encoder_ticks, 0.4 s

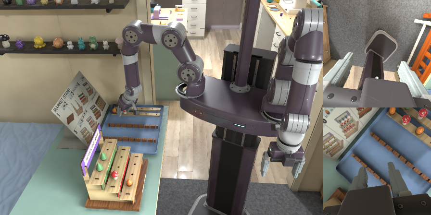R joints 74 27 50 104 29 -31 2, 111 -557 188, -11 -49 -86, -97 25 -2, 44. L joints 17 1 28 135 0 16 9, 268 252 313, 0 0 -100, 43 -90 0, 94. Torso joints 952. Base. Camera 999 246 1054, -69 -43 -59, -51 86 -4
2886,2354,2615,3226,2378,1700,2075,44,2241,2061,2372,3581,2043,2227,2152,94,952,0,0,2048

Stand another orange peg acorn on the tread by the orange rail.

3043,2462,2572,3126,2426,1735,2033,47,2240,2061,2372,3582,2041,2226,2155,94,952,0,0,2048
